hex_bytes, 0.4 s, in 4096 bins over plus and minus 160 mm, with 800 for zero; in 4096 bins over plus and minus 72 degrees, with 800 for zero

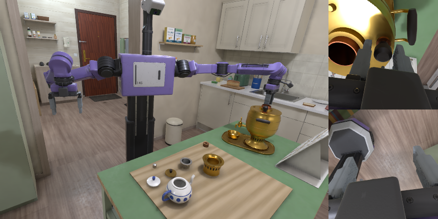R -419 294 730, 0 100 0, -94 0 -34, 94. L 693 292 1062, 0 100 0, 78 0 62, 38. Base. Camera 578, 2 34 94, 100 -6 0

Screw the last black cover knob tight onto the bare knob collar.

8008008008008008000007FF8027F98007FF2F1999800800800
